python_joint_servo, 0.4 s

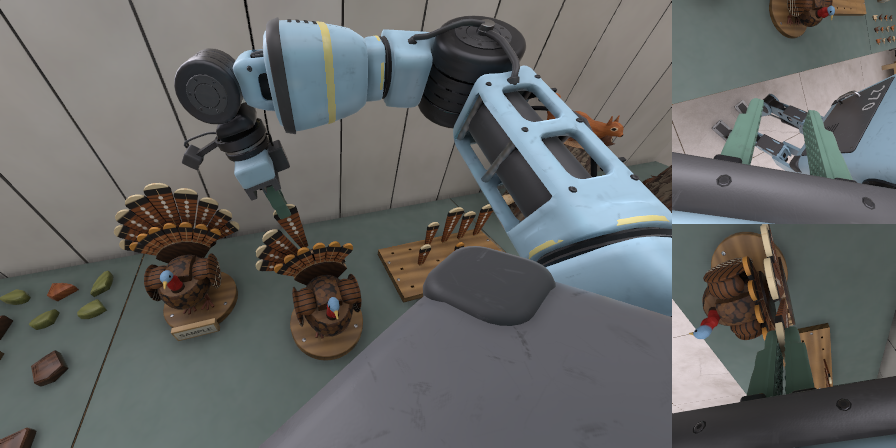R joints 134 33 -106 94 108 -102 -8, 481 -212 301, -11 -24 -96, 91 -41 -1, 5. L joints 79 73 -21 123 -47 90 12, 329 257 410, 0 -70 -71, -72 -49 48, 37. Torso joints 460. Base. Head -40 42. Camera 145 -54 584, 57 -48 -66, -64 -77 0
right.servo_j([2.337, 0.570, -1.847, 1.644, 1.886, -1.778, -0.136])
right.gripper.move(0.005)
left.servo_j([1.371, 1.281, -0.366, 2.148, -0.829, 1.567, 0.217])
left.gripper.move(0.037)
torso.move(0.460)
base.move(0.000, 0.000, 0.000)
head.move(-0.697, 0.725)

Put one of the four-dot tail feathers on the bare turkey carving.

right.servo_j([2.342, 0.573, -1.870, 1.654, 1.888, -1.757, -0.137])
right.gripper.move(0.000)
